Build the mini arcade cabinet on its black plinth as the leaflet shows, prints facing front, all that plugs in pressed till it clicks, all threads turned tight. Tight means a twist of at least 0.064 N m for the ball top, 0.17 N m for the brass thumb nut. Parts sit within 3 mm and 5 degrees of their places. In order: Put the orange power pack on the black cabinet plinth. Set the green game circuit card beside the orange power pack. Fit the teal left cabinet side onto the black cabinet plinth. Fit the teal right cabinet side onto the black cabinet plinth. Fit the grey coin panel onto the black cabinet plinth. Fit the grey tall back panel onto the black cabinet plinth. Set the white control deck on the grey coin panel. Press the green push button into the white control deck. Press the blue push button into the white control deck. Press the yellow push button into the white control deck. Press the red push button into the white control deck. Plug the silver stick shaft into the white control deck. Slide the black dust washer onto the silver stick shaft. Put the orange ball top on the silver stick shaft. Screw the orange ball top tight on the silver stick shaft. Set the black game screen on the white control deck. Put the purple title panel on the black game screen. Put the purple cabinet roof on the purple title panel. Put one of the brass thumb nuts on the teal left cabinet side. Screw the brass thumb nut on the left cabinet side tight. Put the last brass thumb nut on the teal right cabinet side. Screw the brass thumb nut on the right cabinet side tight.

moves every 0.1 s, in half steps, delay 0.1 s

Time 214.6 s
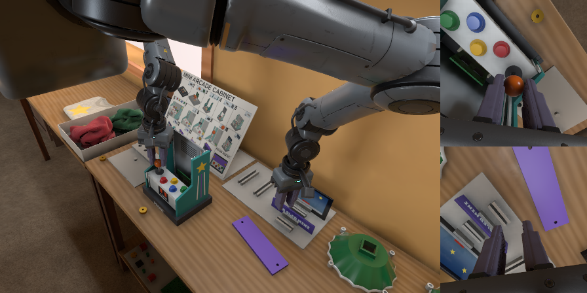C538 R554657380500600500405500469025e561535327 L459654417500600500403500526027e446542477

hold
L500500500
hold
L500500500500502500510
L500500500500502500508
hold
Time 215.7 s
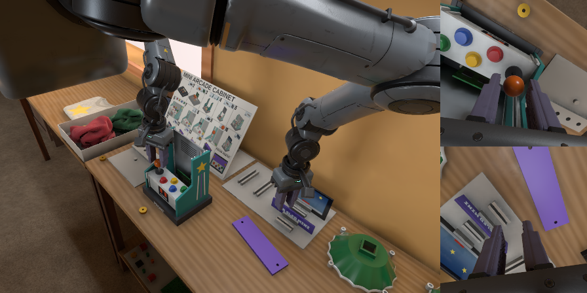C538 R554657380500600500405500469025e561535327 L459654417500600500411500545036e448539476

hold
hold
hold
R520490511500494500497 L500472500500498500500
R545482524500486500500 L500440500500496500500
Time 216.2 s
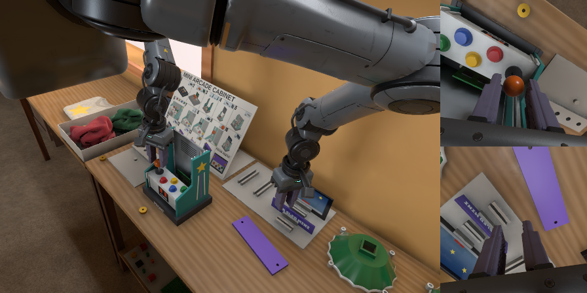C538 R554657380500600500405500469025e561535327 L459654417500600500411500545034e448539476

R569484539500478500500 L500418506500488500500
R581494544500472500500 L492406515500478500500
R588502546500466500500 L480410538500470500500
R590506547500464500500e490504570 L470426560500466500500
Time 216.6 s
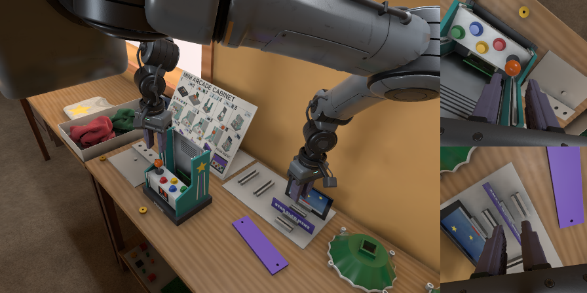C538 R568654387499600500411499454022e561533334 L458637419501600500407501536034e446528480

R581512546499468498500e483508574 L462452579500462500500
R571514541501476497500e480524565 L456478589501460502500e382480566
R550522526500484500500e477538547 L454498594501456502500e357510559
R531526513500490500500 L452510595500454500500e342526549
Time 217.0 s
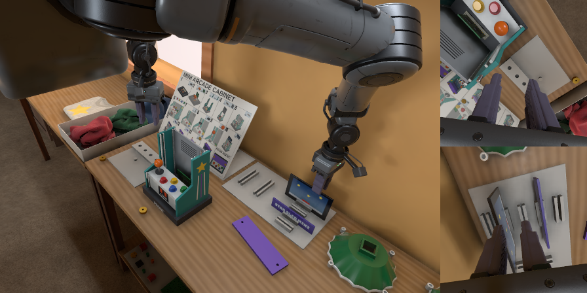C538 R586657397499600500425500434022e558537349 L450626435501600500400501508034e427518494

R513518507 L449512598500454500500e348514529
R504506501 L452512595500454500500e360504514
L454512596500454500500e367512497
L453514596500454500500
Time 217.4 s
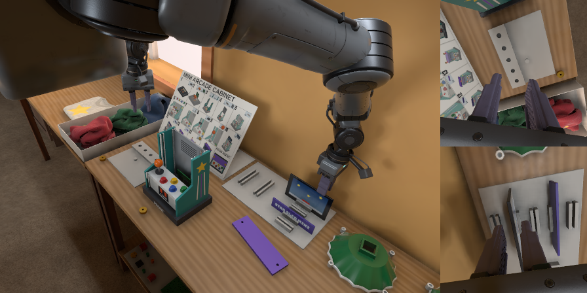C538 R590660399499600500428499430022e555542354 L439628457501600500404500472034e393521501

L452518595500454500500
L455528591500456500500
L460548581502460499500
L467566569503464501500
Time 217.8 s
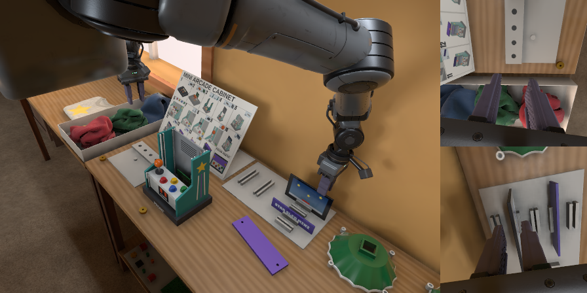C538 R590660399499600500428500431022e555542354 L430631475500600499417500444034e370523498

L477580547500468500500
L488584529500474500500
L495574512502482499500
L499554504502488499500
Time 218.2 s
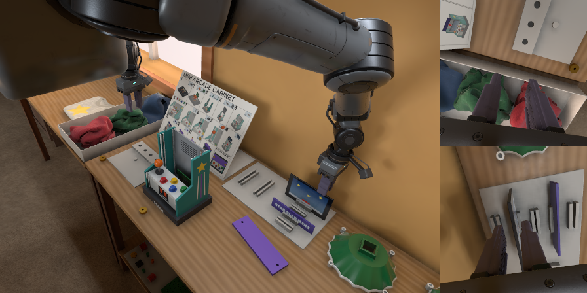C538 R590660399500600500428500431022e555542354 L423650489500600500437499423034e369529497

L500528500
hold
L500500500
hold
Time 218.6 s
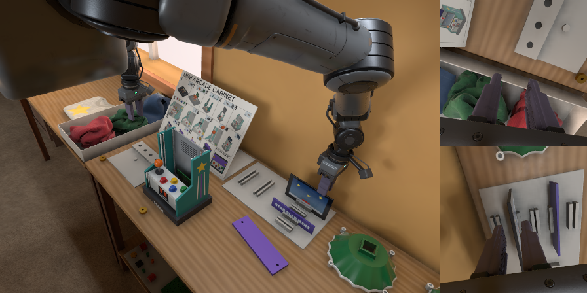C538 R590660399500600500428500431022e555542354 L423657490500600500441500419034e372533497

R500504500
R500518500
R499534498499500498500
R497538499
R498530501
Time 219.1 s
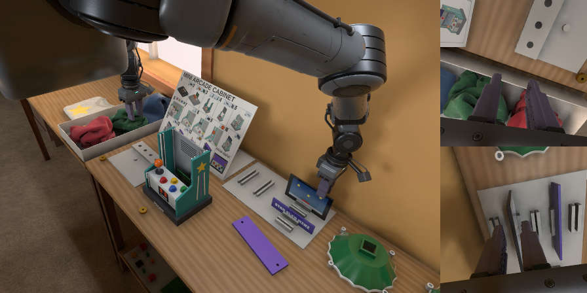C538 R590664399500600500428500431022e553545356 L423657490500600500441500419034e372533497

R500516500
hold
hold
hold
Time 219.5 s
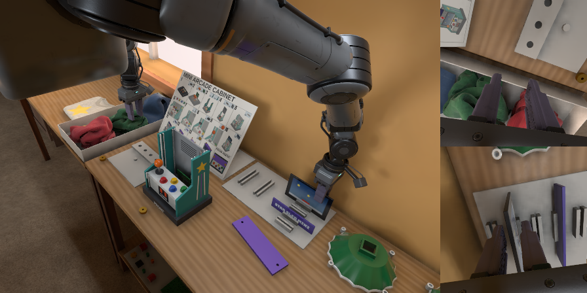C538 R590668399500600500428500431022e551549358 L423657490500600500441500419034e372533497

R502500499500500500478
hold
R500500500
hold
hold
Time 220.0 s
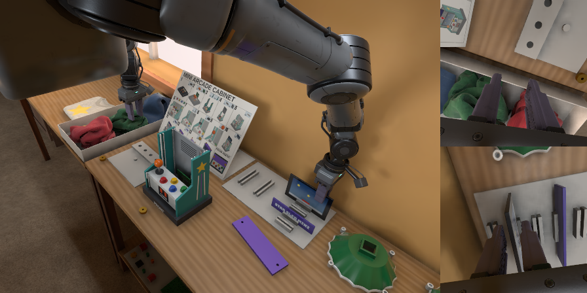C538 R590668398500600500428500431017e551549358 L423657490500600500441500419034e372533497

hold
hold
hold
R500476500
R498450501
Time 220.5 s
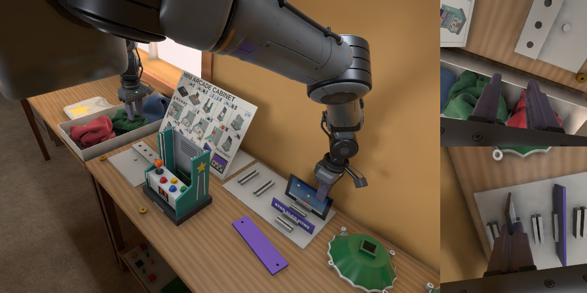C538 R590668399500600500428500431004e551549358 L423657490500600500441500419034e372533497

R496426501
R484412501501500502500
R461408504
R440414504501500502500e524432455
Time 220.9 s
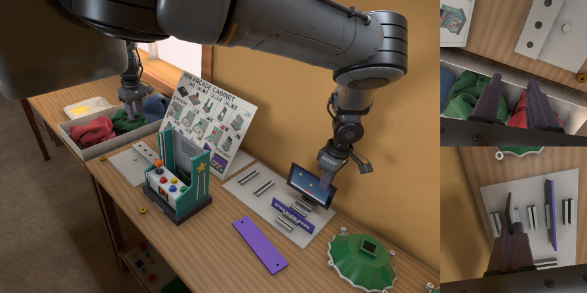C538 R589656399501600500428500431004e558536349 L423657490500600500441500419034e372533497

R422426505e517446459
R412440506501500502500e510466465
R402450508e506474477
R398454509501500502500e503474491
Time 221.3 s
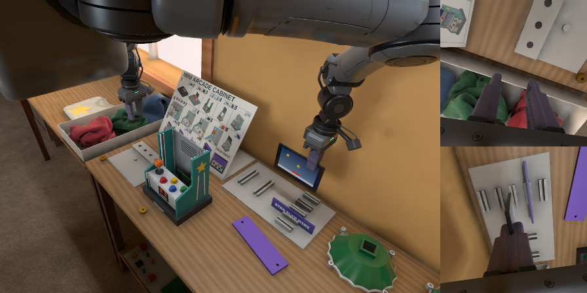C538 R572636400500600501428501431004e562525340 L423657490500600500441500419034e372533497

R397458507
R397460507501500504500
R400458508
R400458508
